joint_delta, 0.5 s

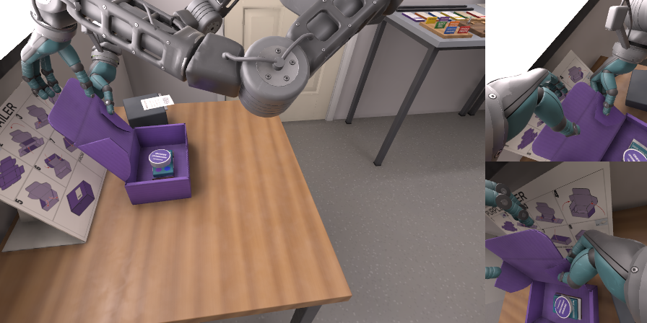R joints 39 10 -39 75 54 -62 73, 614 65 873, -21 87 -45, 82 -10 -57, 1, tips 15 28 123, 20 44 123, 5 45 124, -12 48 119. L joints 60 25 -48 80 55 -79 4, 653 106 970, -8 5 -100, -81 58 9, 74, tips 15 -2 124, 21 -91 126, 4 -92 125, -13 -92 122. Torso joints 327. Base. Camera 501 725 1275, -26 -67 -69, -94 34 2

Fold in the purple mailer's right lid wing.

R494501496503494501503499t499530489i499489495m501486490r500500500 L486504498506493515498499t500500500i500500500m500500500r500500500 B500500500
